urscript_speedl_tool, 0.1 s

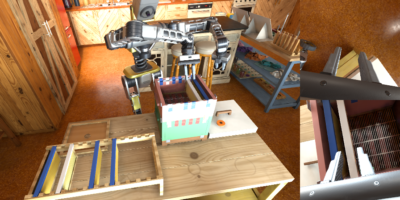R 201 479 801, 7 83 -55, -99 -1 -14, 29. L 481 576 1091, 24 94 25, 74 -1 -67, 36. Base. Camera 821, -2 62 79, 100 4 0

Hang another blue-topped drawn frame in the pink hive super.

speedl(in_tool([0.133, 0.162, -0.044, 0.00, 0.00, 0.00]), a=5) # right
rq_move(187) # right
speedl(in_tool([0.000, 0.000, 0.000, 0.00, 0.00, 0.00]), a=5) # left
rq_move(172) # left
set_base([0.000, 0.000, 0.00])
